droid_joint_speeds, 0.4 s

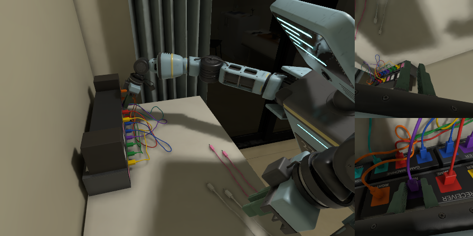R joints 133 49 -107 35 110 -62 -18, 706 -593 916, 49 1 -87, 0 100 1, 28. L joints 132 48 -61 111 -77 91 -165, 488 159 1092, 30 -41 -86, 80 60 -1, 14. Torso joints 321. Base. Camera 667 344 1433, -19 -81 -56, -97 24 -2

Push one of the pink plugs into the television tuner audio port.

[0.46, 0.57, -0.27, 1.00, -0.25, 0.00, 0.45, 0.75, -0.01, 0.00, 0.00, 0.01, 0.00, -0.01, 0.00, 0.87, 0.004, 0.000, 0.000, 0.000]
